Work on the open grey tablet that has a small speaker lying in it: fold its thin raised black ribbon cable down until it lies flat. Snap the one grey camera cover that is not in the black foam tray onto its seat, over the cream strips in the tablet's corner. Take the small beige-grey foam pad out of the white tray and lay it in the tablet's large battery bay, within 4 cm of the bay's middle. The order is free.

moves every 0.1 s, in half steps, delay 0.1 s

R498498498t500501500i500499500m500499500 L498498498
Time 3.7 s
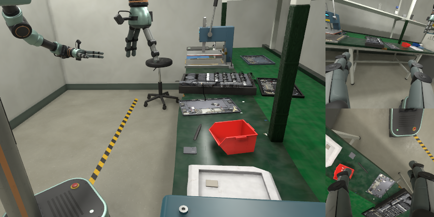C524 R479539447500600500437500577126t500425646i512574647m488574647e454471371 L389570609593509466467486407126t500575645i512426647m488426647e311520567

R502500500502504498500t500509500i500491500m500491500
R508500503502508496500t500512500i500488500m500488500 L498498500
R518502506505516494500t500511499i500489499m500489499
R527506511509526491500t500508499i500490499m500490499
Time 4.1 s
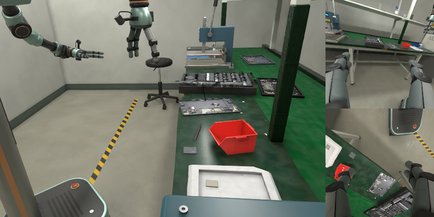C524 R480539447501600501440500580111t500435646i512563647m488563647e454472371 L389570609593509466467486407126t500575645i512426647m488426647e311520567

R537508513511534487500t500506500i500496500m500496500
R545510516513542485500t500499501
R553510519517548486500t500504502i500492501m500492501
R554510519519550486500t500500499i500498500m500498500
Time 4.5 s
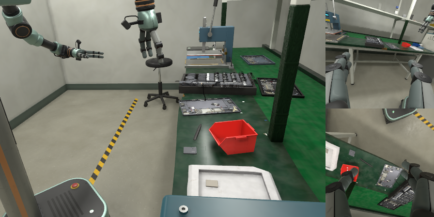C524 R489542451511599508463497593100t500440646i512557647m488557647e452480372 L389570609593509466467486407126t500575645i512426647m488426647e311520567

R555510517520550484500t500502500
R553510517519550486500t500511500i500493500m500493500
R549508516521550488500t500501500i500501500m500501500
R549508516523552488500t500499499
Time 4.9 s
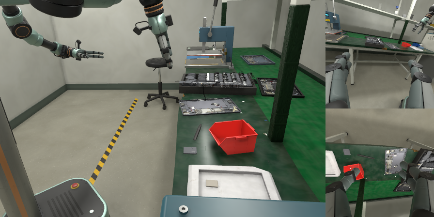C524 R501544455525596515498485599087t500447646i512551647m488551647e449490375 L389570609593510466467486407126t500575645i512426647m488426647e311520567

R547510514523552488500
R545510512523550488500
R545510512523550490500
R541510512523550490500
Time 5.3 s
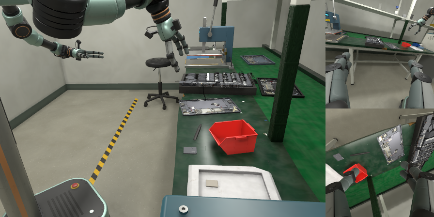C524 R512546458539590519531468589094t500444645i512555647m488555647e446500380 L389570609593510466467486407126t500575645i512426647m488426647e311520567

R539512514525550490500
R537512513527548492500
R535512513527548492500
R535512513527550492500
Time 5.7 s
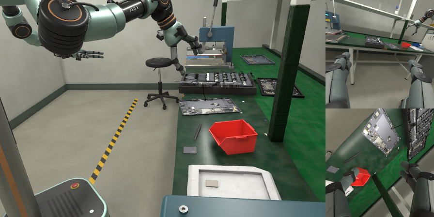C524 R521549461550585519558451566094t500444645i512555647m488555647e442510388 L389570609593509466467486407126t500575645i512426647m488426647e311520567

R531514515529548493500
R526514518529546493500
R522514520529548493500
R522512522531546493500
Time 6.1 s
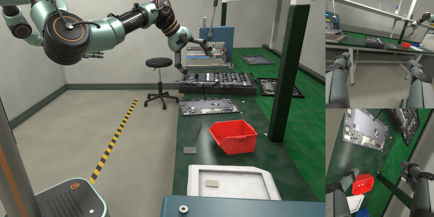C524 R527552465560578516572438531094t500444645i512555647m488555647e438518397 L389570609593510466467486407126t500575645i512426647m488426647e311520567

R518516526531546493500
R515516530533546495500
R511514533533546495500
R511512537535544493500
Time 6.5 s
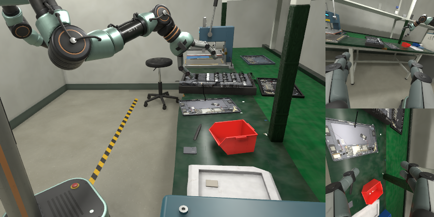C524 R531555470567573513574433496094t500444645i512555647m488555647e434525409 L389570609593509466467486407126t500575645i512426647m488426647e311520567

R504514543535544493500
R501512550537542493500
R497508556537540491500
R492504562539540491500
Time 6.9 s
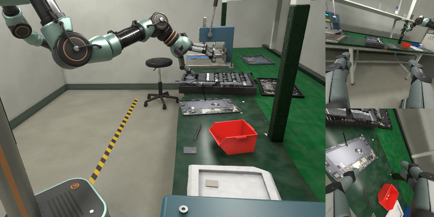C524 R533558480574567508562437452094t500444645i512555647m488555647e429530424 L389570609593509466467486407126t500575645i512426647m488426647e311520567

R487502571541538492500
R483498575539536493500
R482496571535530493500
R482492565531524493500
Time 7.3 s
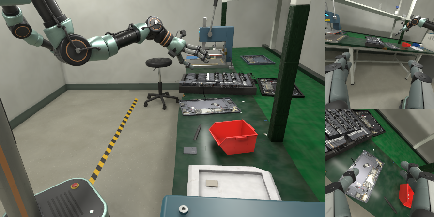C524 R531559495579561505542453422094t500444645i512555647m488555647e424531440 L389570609593509466467486407126t500575645i512426647m488426647e311520567

R485492551525516494500
R489492535518512498500
R492496517510506499500
R497496506
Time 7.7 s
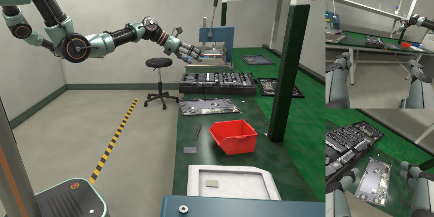C524 R528557506582558505531465412094t500444645i512555647m488555647e420530451 L388570609593509466467486407126t500575645i512426647m488426647e311520567

hold
hold
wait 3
R499498494
hold
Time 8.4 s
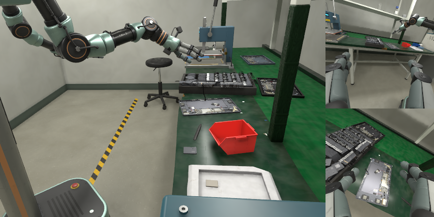C524 R528557506582557505531465411094t500444645i512555647m488555647e419530452 L388570609593509466467486407126t500575645i512426647m488426647e311520567

hold
hold
R500500498
R500508498e502510502 L500508496e502510500
R500524496e502526500 L500524496e502526500
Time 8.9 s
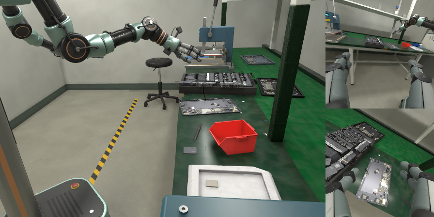C524 R528557506582557505531465411094t500444645i512555647m488555647e419530451 L388570609593509466467486407126t500575645i512426647m488426647e311520567

R500540496e502540500 L500540498e506540503
R500550498e500544500 L500548500e512544505
R500552500e500544502 L498550498e512544503
R498548498e500544502 L498548496e508544503
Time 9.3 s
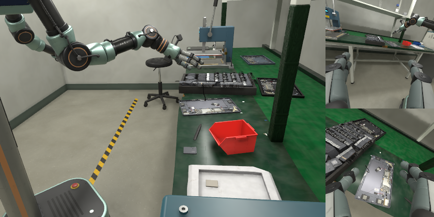C524 R528567506582557505531465411094t500444645i512555647m488555647e419537451 L389579609593509466467486407126t500575645i512426647m488426647e312527567

R498542498e500542502 L500542498e504542500
R498540496e502542502 L500540498e504544500
R500540498e502542502 L500538498e500544500
R500534498e502542502 L500534498e492544497
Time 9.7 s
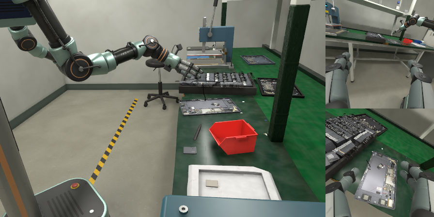C524 R528575506582557505531465411094t500444645i512555647m488555647e419546451 L388588609593509466467486407126t500575645i512426647m488426647e313536567

R500520498e502536502 L500520498e486536497
hold
hold
hold
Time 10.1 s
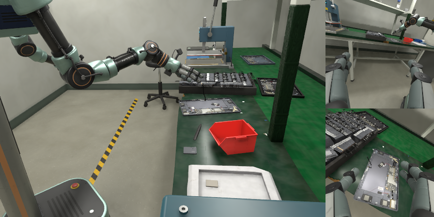C524 R528580506582557506531465411094t500444645i512555647m488555647e419554451 L389593609593509466467486407126t500575645i512426647m488426647e311543567

hold
hold
R514508499
R530518501
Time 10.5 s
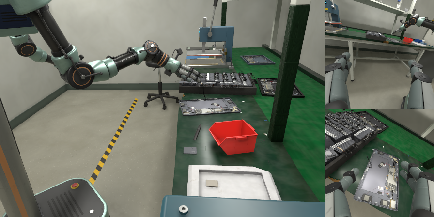C524 R528580506582557506531465411094t500444645i512555647m488555647e419553451 L389593609593509466467486407126t500575645i512426647m488426647e311543567

R550530503502502500500
R562538502
R561538493
R550530480
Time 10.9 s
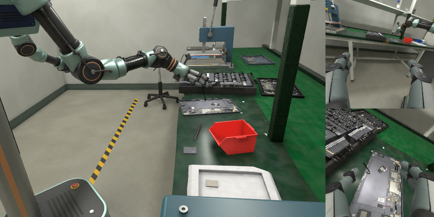C524 R539587506582557505530466411094t500444645i512555647m488555647e428550453 L389593609593509466467486407126t500575645i512426647m488426647e311543567

R530514461
R513502445
R502500438
R501506440
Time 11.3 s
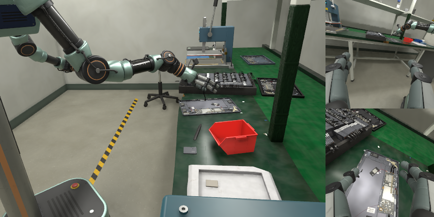C524 R545590498582557505530466411094t500444645i512555647m488555647e434549448 L389593609593509466467486407126t500575645i512426647m488426647e311543567

R503518444
R503528448 L500498498
R502534458
R501536466
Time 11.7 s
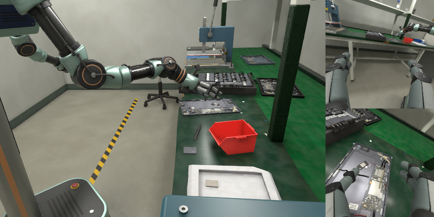C524 R545594487582557505530466411094t500444645i512555647m488555647e433551439 L389593609593509466467486407126t500575645i512426647m488426647e311543567

R500532476
R499528484
R499514494
hold
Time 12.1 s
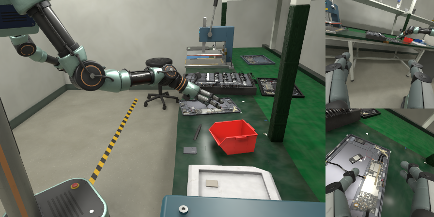C524 R546601483582558505530466411094t500444645i512555647m488555647e433551436 L389593609593509466467486407126t500575645i512426647m488426647e311543567

R498498498
hold
R498500498
R500502498
R500506500
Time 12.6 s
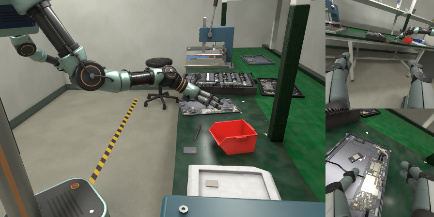C524 R545602483582557505530466411094t500444645i512555647m488555647e433551436 L389593609593509466467486407126t500575645i512426647m488426647e311543567

R500506498
R498498498
hold
Rt500499500
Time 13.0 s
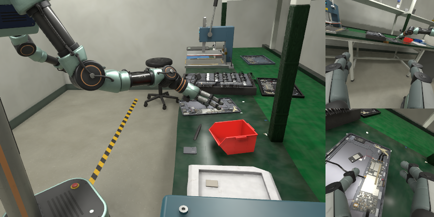C524 R545602483582557505530466411093t500444645i512555647m488555647e433551436 L388593609593509466467486407126t500575645i512426647m488426647e311543567

hold
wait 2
R498484498t500503500i500498500m500498500
R498468496t500511500i500490500m500490500
R501450486502502500500t500512500i500489500m500489500
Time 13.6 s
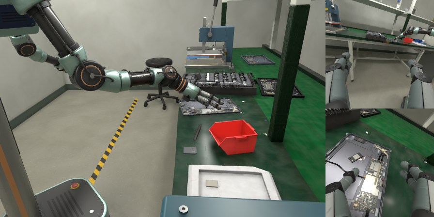C524 R545601483582558505530466411093t500444645i512555647m488555647e433552436 L389593609593509466467486407126t500575645i512426647m488426647e311543567

R503442470504504500500t500509500i500489500m500489500
R507442442510504499500t500505500i500489500m500489500
R510452415514506501500t500504500i500488500m500488500
R512456391518508504500t500505500i500488500m500488500
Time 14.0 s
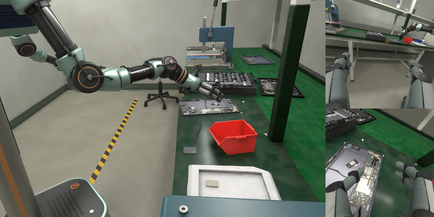C524 R546590477582557505528469409068t500456645i512541647m488541647e433552428 L389593609593509466467486407126t500575645i512426647m488426647e311543567

R511456380518510506500t500508500i500488500m500488500
R505462374515514513500t500512500i500487500m500487500
R500468371514516521500t500512500i500487500m500487500
R494474369511520531500t500512500i500494500m500494500
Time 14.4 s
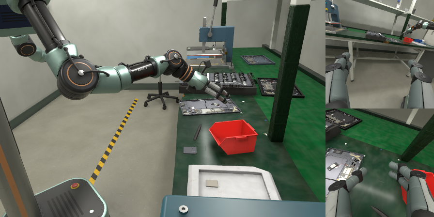C524 R548582453579561506522481404045t500465646i512527647m488527647e438543401 L389593608593509466467486407126t500575645i512426647m488426647e311543567

R488482370506522541500t500512500i500494500m500494500
R482490372504522547500t500503499i500496499m500496499
R477496373503524551500t500510496i500489496m500489496
R471502375503524551500t500502499i500498499m500498499
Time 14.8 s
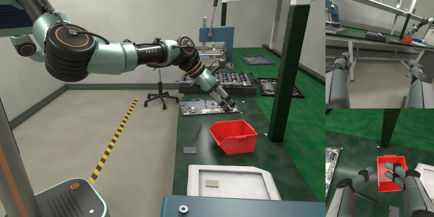C524 R546579425561579500511492401023t500478645i512518647m488518647e447520379 L389593608593509466467486407126t500575645i512426647m488426647e311543567

R463506374504524549500t500510498i500494498m500494498
R455516377506522545500t500498502i500504502m500504502
R449522381508522543500t500501500i500500501m500500501
R444530390509520537500t500498502i500505502m500505502
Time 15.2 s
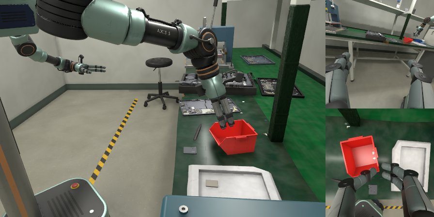C524 R538581400530595495496496400011t500484644i512512645m488512645e452499371 L389593608593509466467486407126t500575645i512426647m488426647e311543567

R444532405507518531500i500503501
R447532417506516525500t500499501
R456526436506512519500i500501500m500501500
R466518455505508512500
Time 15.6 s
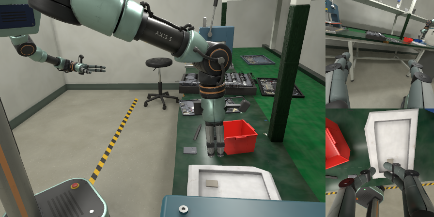C524 R527588379507600498484499401017t500482645i512516647m488517647e452494370 L389593608593509466467486407126t500575645i512426647m488426647e311543567

R476512472503506508500
R487504485
hold
hold
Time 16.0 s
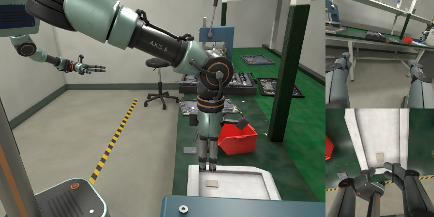C524 R522592372501600501479501402018t500482645i512517647m488517647e451496369 L389593608593510466467486407126t500575645i512426647m488426647e311543567

hold
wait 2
R496496504
hold
hold
